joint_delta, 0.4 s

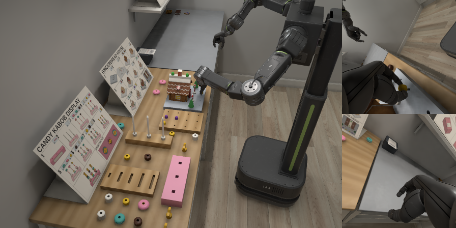R joints 97 38 -110 120 50 -81 105, 500 -116 163, 0 0 -100, 97 -26 0, 20, tips 13 17 105, 13 62 106, 5 36 62, -8 34 56, -18 33 50. L joints 29 56 -40 97 -87 63 100, 481 247 49, 25 -3 -97, 5 100 -2, 5, tips 13 -27 104, 13 -53 106, 5 -37 55, -8 -36 50, -18 -34 45. Torso joints 739. Base. Camera 79 1582 969, 32 -72 -62, -92 -40 -1

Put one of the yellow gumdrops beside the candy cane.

R500500500500499500500501t500500500m500500500r500500500l499500500 L494493496489497493490495t500495499i501505499m500500500r500500500l500500500
